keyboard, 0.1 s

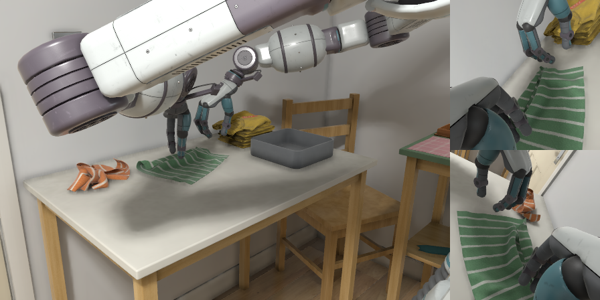R -29 352 1309, 2 100 2, -94 2 -34, 32, tips 21 32 153, 30 84 154, 6 84 155. L -129 352 1110, 0 100 -1, 27 -1 -96, 31, tips 21 -32 153, 30 -84 155, 5 -84 154. Camera 439, 0 30 95, 100 0 0

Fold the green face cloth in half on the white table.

R> d3 f1 s2 q2 L> d7 f3 s4
